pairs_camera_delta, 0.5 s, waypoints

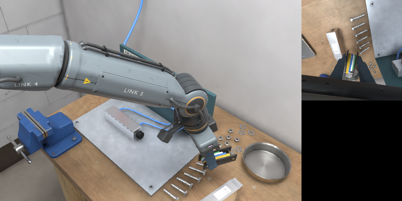R 163 165 840, 31 65 69, -32 -61 72, 35. Camera 1692, -1 -76 -65

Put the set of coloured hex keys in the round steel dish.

position x=+182 y=-6 z=+77 rotation rx=-0.1 ry=+3.4 rz=+1.8 grip=-35
